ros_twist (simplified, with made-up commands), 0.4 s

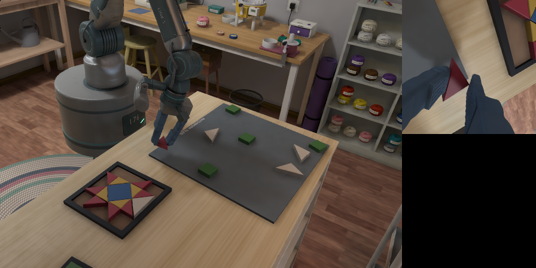R 414 -231 70, -23 -20 -95, -70 -65 31, 27. Base. Camera 874 -935 676, -34 75 -57, 89 45 6

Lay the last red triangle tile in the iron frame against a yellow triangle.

twist: {linear: {x: -0.057, y: -0.264, z: -0.025}, angular: {x: -0.02, y: 0.01, z: -0.08}}
gripper: {position: 0.023}
cmd_vel: {linear: {x: 0.000, y: 0.000}, angular: {z: 0.000}}
